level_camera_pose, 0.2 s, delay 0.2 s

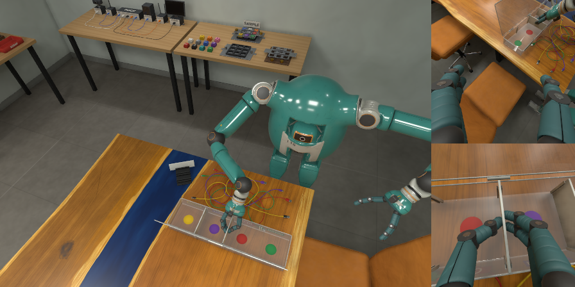R 8 1208 533, -32 80 -52, -90 -7 43, 0, tips 0 -7 144, 12 7 146, -12 8 146. L 542 981 464, -67 70 -23, -31 1 95, 126, tips 0 75 145, 12 -74 147, -12 -74 147. Base. Camera 2017, -3 75 66, 100 4 0
R502802383468580448410493543000t500500500i500500500m500500500 L635745366433570477469501595126t500500500i500500500m500500500 B500500500

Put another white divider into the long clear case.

R502805383t500527483i500477487m500477487
